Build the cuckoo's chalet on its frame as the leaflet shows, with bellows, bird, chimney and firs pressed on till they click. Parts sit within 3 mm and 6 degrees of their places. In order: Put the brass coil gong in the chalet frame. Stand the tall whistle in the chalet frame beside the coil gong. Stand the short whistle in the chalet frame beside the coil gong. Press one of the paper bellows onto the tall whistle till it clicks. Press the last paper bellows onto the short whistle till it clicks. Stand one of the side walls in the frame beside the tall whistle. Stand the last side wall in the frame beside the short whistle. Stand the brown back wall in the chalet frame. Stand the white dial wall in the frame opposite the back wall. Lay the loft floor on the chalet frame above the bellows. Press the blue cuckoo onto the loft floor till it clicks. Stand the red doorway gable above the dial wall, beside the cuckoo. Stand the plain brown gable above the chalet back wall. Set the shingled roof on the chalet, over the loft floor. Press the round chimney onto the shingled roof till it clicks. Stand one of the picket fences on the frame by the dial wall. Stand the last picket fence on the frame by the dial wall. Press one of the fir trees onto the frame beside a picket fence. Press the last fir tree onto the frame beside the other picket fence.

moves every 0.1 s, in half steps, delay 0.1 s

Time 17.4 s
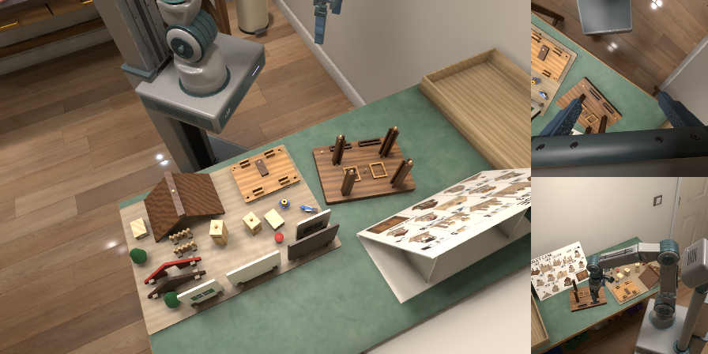C560 R533629432499600500543500590110e450547449

B501500509
R499500498
hold
hold
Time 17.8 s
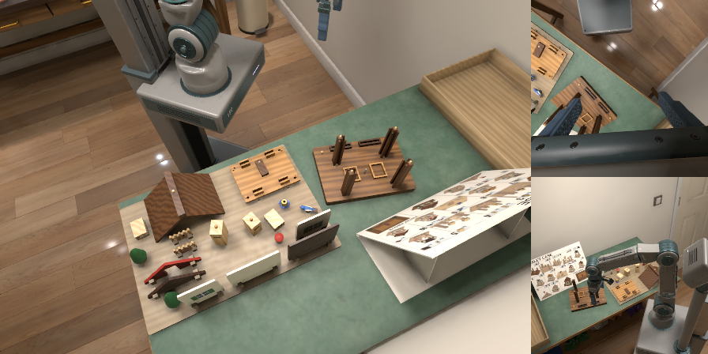C560 R534629434499600500540500592110e451547449

hold
R492514479500498500500
R484530454500494500500
R475546428500492500500
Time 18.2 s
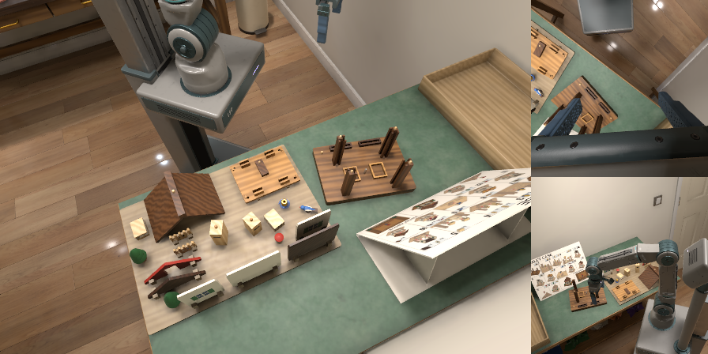C560 R533631431499600500539500592110e451547449

R470556416500488500500
R463566404500484500500
R460570395500482500500
R459572388498480499500
